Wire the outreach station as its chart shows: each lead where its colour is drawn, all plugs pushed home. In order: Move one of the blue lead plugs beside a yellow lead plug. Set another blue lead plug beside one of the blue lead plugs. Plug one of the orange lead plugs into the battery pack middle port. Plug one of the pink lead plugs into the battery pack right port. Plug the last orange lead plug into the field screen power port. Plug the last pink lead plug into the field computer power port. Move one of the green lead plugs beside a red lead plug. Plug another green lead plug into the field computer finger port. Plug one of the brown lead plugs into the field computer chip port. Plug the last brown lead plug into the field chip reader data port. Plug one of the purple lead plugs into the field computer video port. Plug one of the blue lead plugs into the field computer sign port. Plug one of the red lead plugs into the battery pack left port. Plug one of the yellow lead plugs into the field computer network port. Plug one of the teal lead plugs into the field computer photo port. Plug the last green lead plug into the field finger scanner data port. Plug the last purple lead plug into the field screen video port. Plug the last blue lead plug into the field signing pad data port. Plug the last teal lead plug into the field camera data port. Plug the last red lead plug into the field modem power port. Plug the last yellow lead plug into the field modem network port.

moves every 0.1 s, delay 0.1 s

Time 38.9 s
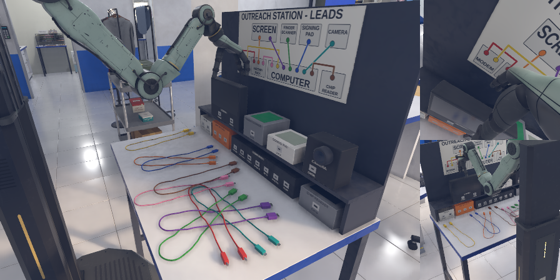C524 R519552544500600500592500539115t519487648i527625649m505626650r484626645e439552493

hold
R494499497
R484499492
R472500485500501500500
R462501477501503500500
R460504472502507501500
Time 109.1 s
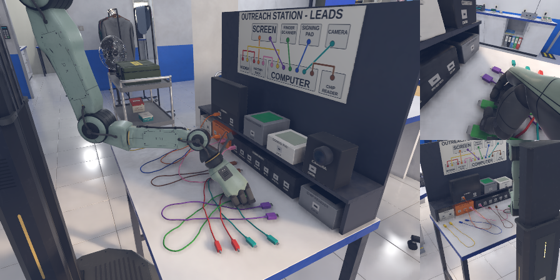C524 R527639438536589528545510411012t522534628i523578630m508553589r487548579e404577456

R505503488497500499500
R502504494492500496500
R500504500492500495500
Rr500501501
hold
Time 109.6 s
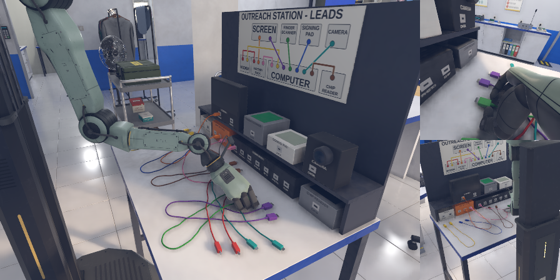C524 R529640433541589520545500411012t523534628i523578630m508553589r487548579e405577456

R500503500500500500500
Ri500501500
Rt499500501
hold
hold
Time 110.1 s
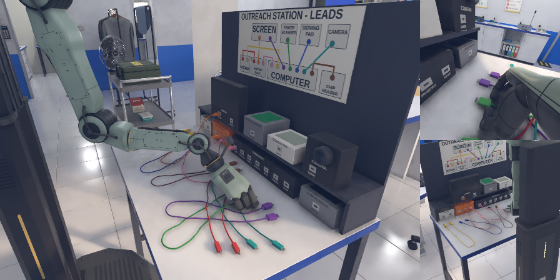C524 R530640433541589520545500411012t523534628i523579630m508553589r487549580e405577456

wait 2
Rt499500501
hold
R503502502r500500501
R506501503
R505501503t499499501
hold
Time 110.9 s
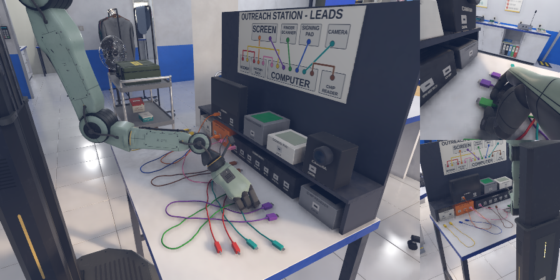C524 R531640434541589520545500410012t522535629i523579630m508553589r487549580e406577456

Rt500499501r499500500
hold
Rt500500501i500499500r500500499
Rt500504500i500495500
hold
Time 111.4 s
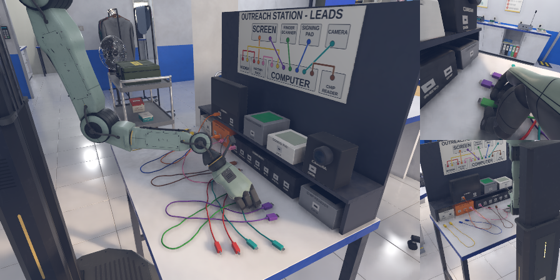C524 R531640434541589520545500411012t522535629i523579630m508553589r486549580e406577456

R500502500i500495500
R500502500t500502500i500495500
hold
Rt501502498i501496498
Rt501512494i502488493m500500497r500500497
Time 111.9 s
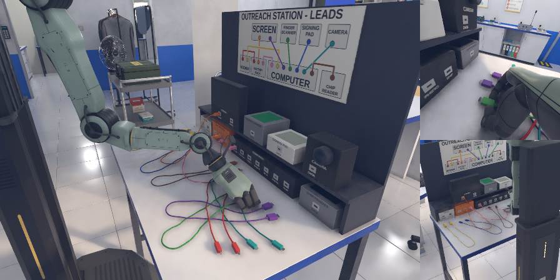C524 R531640434541589520545500411005t522538629i524572631m508553589r486549580e406577456

Rt502520489i504480488m500500496r500500496
Rt502520490
Rt502521489i504479488m500500496r500500497
Rt502518492i503482490m500500496r500500497
Rt501514494i501486492m500500496r500500497
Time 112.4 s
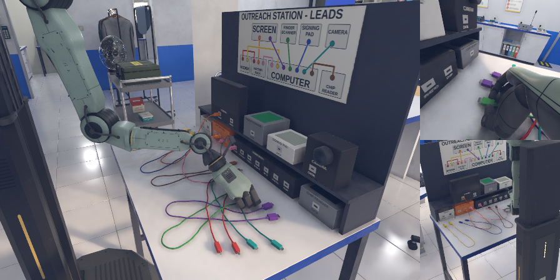C524 R531640434541589520545500411003t523540628i525571630m508553585r486549576e406577456

Rt501513495i502486493m500500496r500501497
R500500500t502515493i503484492m500500496r500501497
R500492500t502518492i504482490r500501497
R499485498500501500500m500500497r500501497
R496486491500505500500t502514494i503486492m500501497r500501497
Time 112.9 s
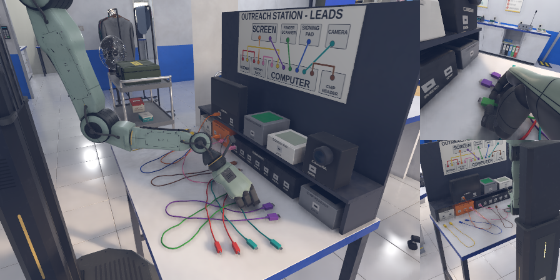C524 R531639434540589520545500411003t522539628i524571631m508553578r486550571e406577456

R491492484500509500500t501511495i502488494r500501497
R487496476500513500500m500501499r500501498
R485498470500516500500r500501499
R483498468500518500500t502512495i503487493r500501500
R483498467500519500500t502515494i503485492
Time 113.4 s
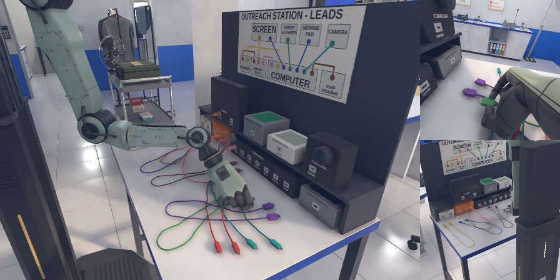C524 R526634423544589512526500404004t522539628i524571631m508554575r486551567e404577455

R483498467499518500500t502517492i503483490
R483498466499518500500t503519490i504481488
R484498466500519500500t503521489i501479486
R486499466500519501500t504523487i498478485
R487500465499518501500
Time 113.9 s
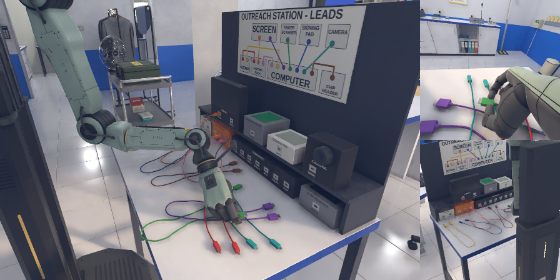C524 R517633406546589498495500400003t521540628i527571631m508554575r486552567e405577454

R487500465499518501500
R487500465500519500500
R488500465500519500500
R488501466499518501500
R489500465499518501500
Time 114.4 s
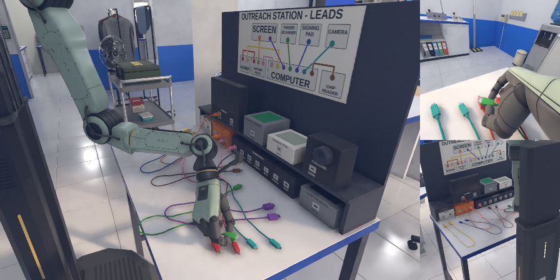C524 R508634384542589481457501410003t522540628i525571632m508554575r486552567e413575449

R489500466500518501500
R489501469500517500500
R491505476500512500500
R494509484500508501500t504522488i504478486
R497513493
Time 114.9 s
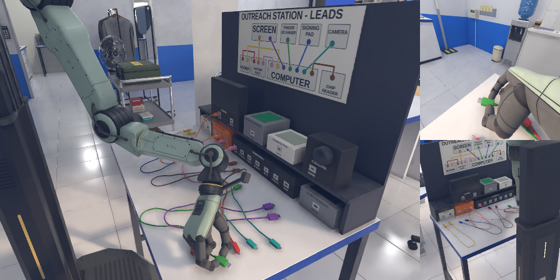C524 R502635366534589469432501427003t522540628i525571632m508554575r486552567e423571442

R500514498499501500500t505523487i505477485
R500509500t504520490i504480488
R500502501t503516492i503484490m500501499r500500499
Rt503514494i503486492
Rt502511495i502488493
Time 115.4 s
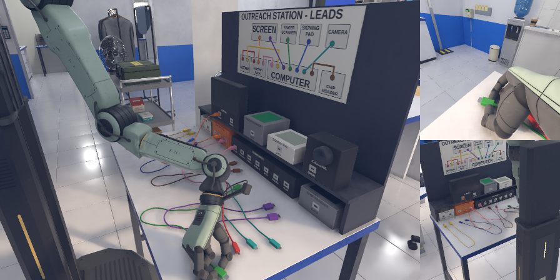C524 R501640364532589467429500430004t522540629i524571631m508554575r486552567e426569440

R500500500t502508496i502491495
Rt500503499i500497499
Rt499500500i500501500
hold
Rt500499500i500501500
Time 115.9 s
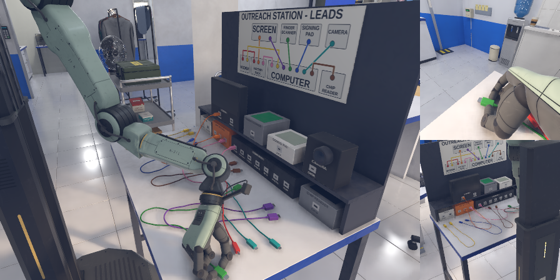C524 R501640364532589467429500430006t522539629i524572632m508555574r486552566e426569440

hold
Rt500497500i499503500
Rt500493501i499508499m500498505r500498504
Rt500493500i499509498m500499507r500498506
Rt500496500m500497509r500500508
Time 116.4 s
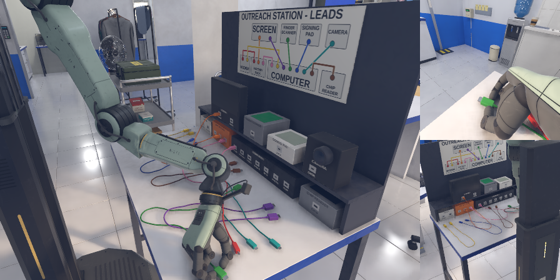C524 R501640364532589467429500430009t522536629i524574632m508555575r486552566e426569440

Ri500501500m500499509r500499507
Ri500498501r500499506
R500499500t500501500m499501505r500498505
R500491500
R501483502t500501500
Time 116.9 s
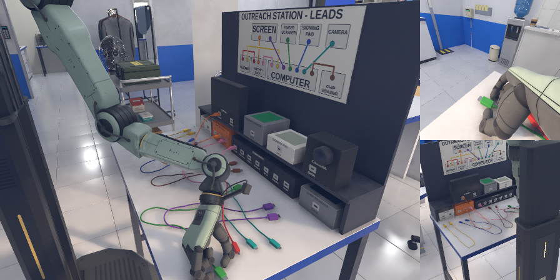C524 R501640364532589467429500430016t522531629i523580631m508552588r486549578e426569440

R503483508500497500500t500502500m500500501
R506488515500493500500
R511490524500488500500
R514491531500484500500
R512492533500483500500
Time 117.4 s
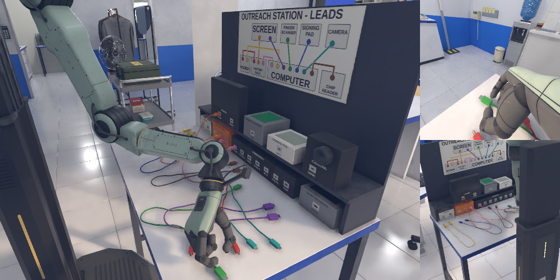C524 R504632371535589471437500422014t522533629i523580631m508552590r486548579e421572444

R509492534500483500500
R504494533500482500500
R499496531500482500500
R493498529500482499500
R489500528501482499500
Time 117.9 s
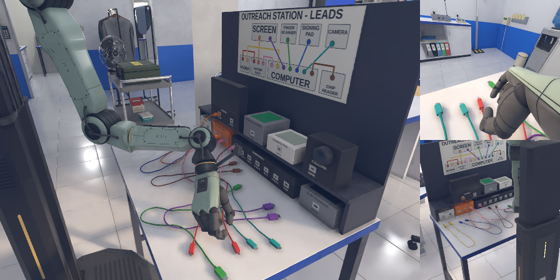C524 R508628389542589484466499406014t522533629i523580631m508552590r486548579e408576452

R486500527501482500500
R485500527500483500500
R485501527500483499500
R486501527501482499500
R488500528501482500500
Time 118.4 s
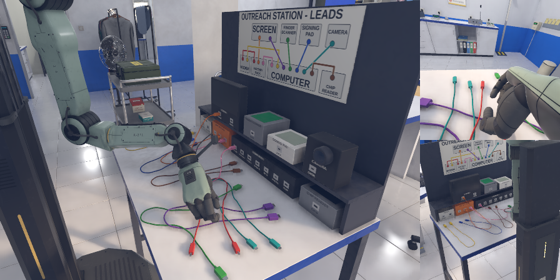C524 R501628406545589499500499400014t522533629i523580631m508552590r486548579e388579457

R491500529500482500500
R498502532500482500500
R507503534501483500500
R518504537501483499500
R526505539501483499500
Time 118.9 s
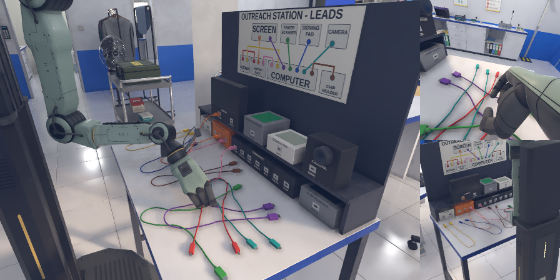C524 R499629424542589515533500406014t522533629i523580631m508552590r486548579e376579460

R530505540500484500500
R530504538500485500500
R524503530501488500500
R517502520501492500500
R509501510501496500500
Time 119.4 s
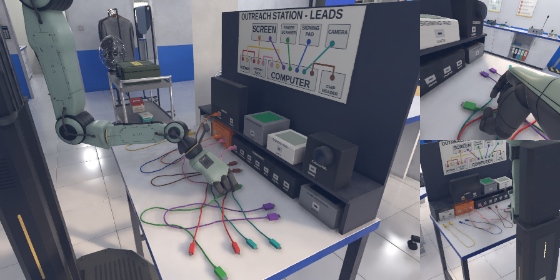C524 R513631445537589526559499419014t522533629i523580631m508552590r486548579e385579458

R503500503
hold
R500500500
R501501500500499500500
R506504504500498500500
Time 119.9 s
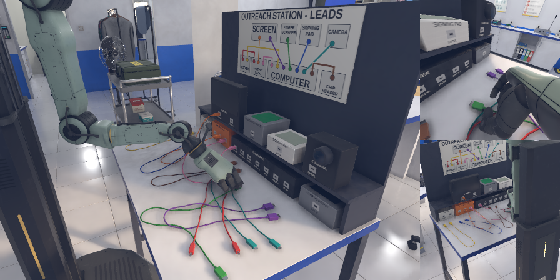C524 R516631447536589528562500421014t522533629i523580631m508552590r486548579e387579458

R511508508500497500500
R513513510500496500500
R512517509500496500500
R507516506
R502514502
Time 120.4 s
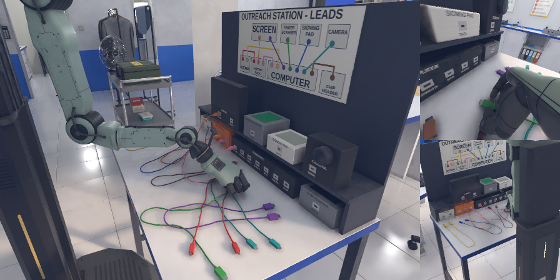C524 R521638452534589530567500425014t522533629i523580631m508552590r486548579e393579458

R500507500
hold
hold
Ri500498500
R499502500t500504500i501495500
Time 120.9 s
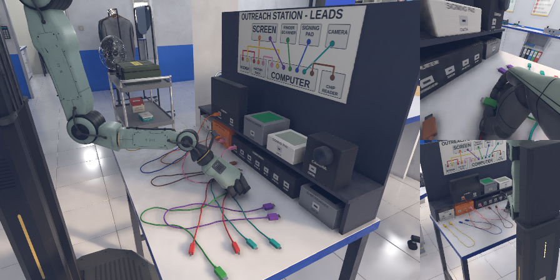C524 R522640452534589530567500425013t523533629i523579631m508552590r486548579e394579458

R499501500
Rt499504500i500495500
Ri500495500
R500500499t499503500i500495500
R499494498t499503500i500495500
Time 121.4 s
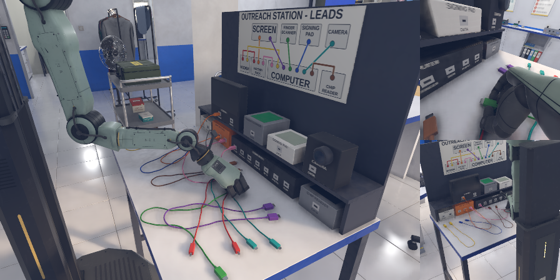C524 R521640452534589530567500425008t523536629i524573631m508552590r486548579e394579458

R497486497500501499500t499499499i500499499
R496482498500504499500t501508496i502491495m500500498r500500499
R496483502500506499500t502517491i503483490m500500496r500500496
R501489512500508499500t503523488i505479487
R508493523499509499500m500500496r500500496
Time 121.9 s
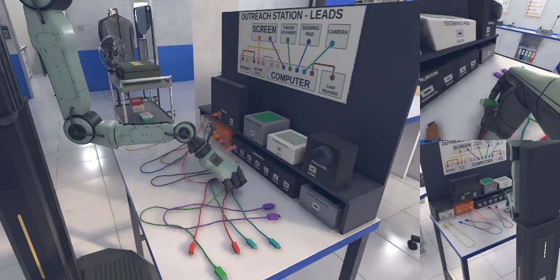C524 R520633452537589528561499421004t522538628i524570631m508552587r486549577e391579458

R514495533499510499500t503523488i505477486m500500496r500500497
R516496539500511499500m500500496r500500497
R518497537500510499500i505477485m500500496r500501497
R519500531499507500500
R519502522500504500500m500500496r500501497
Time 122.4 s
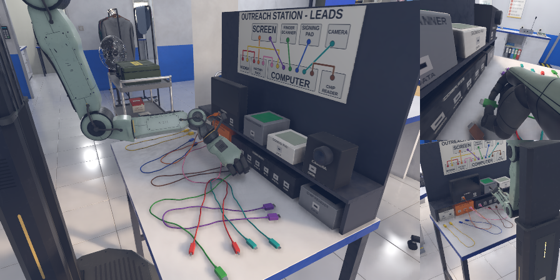C524 R528630468544588519546497411004t523538629i524570631m508553581r486549572e402578462

R516504513
R509503505m500501497r500501497
hold
hold
Rm500501499r500501499
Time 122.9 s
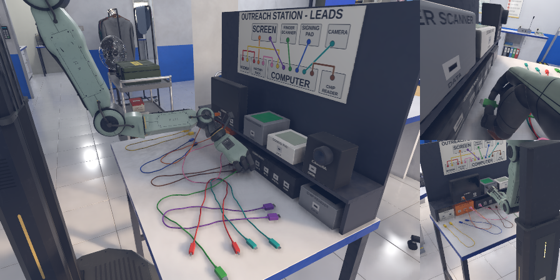C524 R534632475544588518542497409004t523538629i524570631m508553577r486551568e411576466

R501500500
R506500502500501500500
R510500504500502499500
R510500504
R508500504
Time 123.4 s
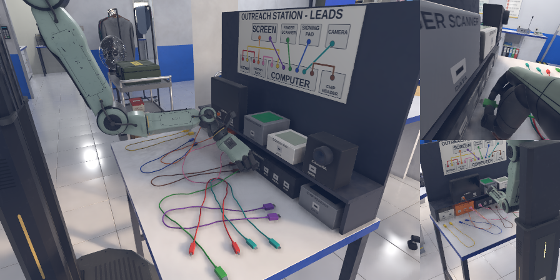C524 R537632476545588517541497409005t523538629i524570631m508554576r486551567e413575467

R506499503
R504500502
R503500501
R503499501
hold
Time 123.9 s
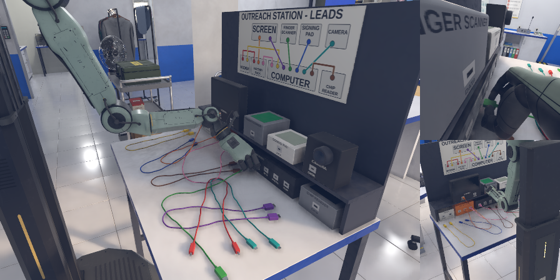C524 R540632477545588517541496409005t522539629i524570631m508554576r486551567e417574468

hold
R499499501
R497499500
hold
R499499500
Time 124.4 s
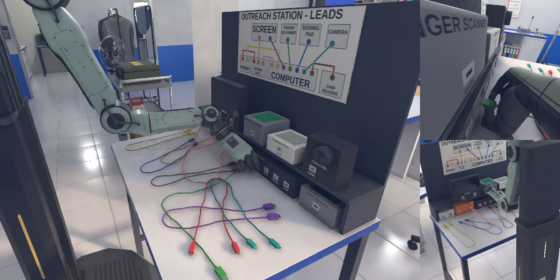C524 R539631477545588517541496409005t522539629i524570631m508554576r486551567e416574468

R501499501
R502500501
R503500501
R503499502
R503499502
